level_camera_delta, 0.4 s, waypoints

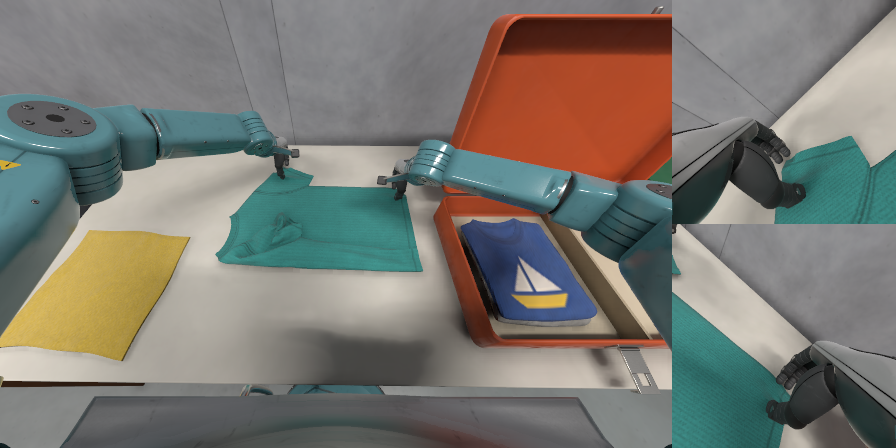R 174 467 448, 0 100 4, 9 -4 99, 27, tips 16 27 123, 21 68 125, 4 72 125. L -163 466 544, -1 100 4, 0 4 -100, 43, tips 15 -18 124, 21 -76 125, 4 -76 125. Base. Head 0 54. Camera 491, 0 81 58, 100 0 0

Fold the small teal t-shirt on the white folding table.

R499510501500501500506t499495502i500503501m500500501 L500511498499500500499t500499500i500501500m500500500 E499500
